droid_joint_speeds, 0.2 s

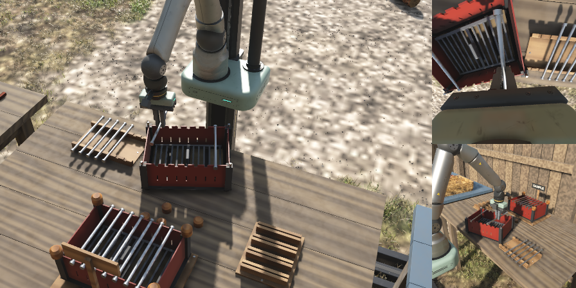R joints -7 18 -11 118 9 44 -20, 470 -4 174, 0 5 -100, 19 -98 -5, 8. Torso joints 582. Base. Camera 1508 586 1189, -69 -26 -68, -38 93 3

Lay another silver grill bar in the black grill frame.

[-0.42, -0.03, 0.17, 0.09, -0.14, -0.14, 0.39, 1.00, 0.000, 0.000, 0.000, 0.00]
